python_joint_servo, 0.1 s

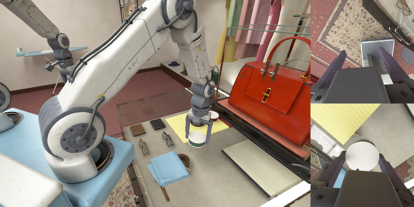R joints 30 47 107 -1 26 -24, 646 -396 986, 0 -1 -100, -9 -100 1, 75. L joints 6 16 126 0 38 -6, 609 220 1133, 0 0 -100, 0 -100 0, 80. Torso joints 875. Camera 118 -447 1469, 78 36 -51, 39 -92 -4
right.servo_j([0.519, 0.822, 1.873, -0.018, 0.448, -0.413])
right.gripper.move(0.075)
left.servo_j([0.107, 0.278, 2.205, -0.001, 0.658, -0.107])
left.gripper.move(0.080)
torso.move(0.875)

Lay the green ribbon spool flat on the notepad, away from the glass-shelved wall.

right.servo_j([0.381, 0.893, 1.722, -0.007, 0.526, -0.286])
right.gripper.move(0.072)
left.servo_j([0.108, 0.278, 2.205, 0.000, 0.659, -0.108])
